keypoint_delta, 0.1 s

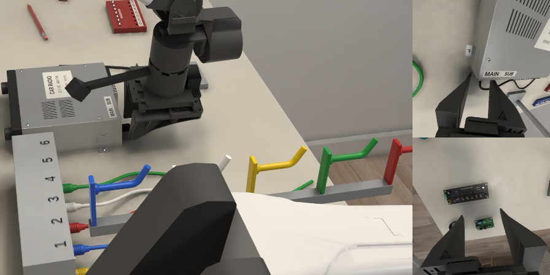R 174 498 259, -5 100 0, -27 -1 96, 75. L -83 588 887, -11 94 32, -26 -34 90, 40. Camera 1415, 3 56 82, 100 -6 0

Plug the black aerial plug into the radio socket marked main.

L504483502501505499509505471
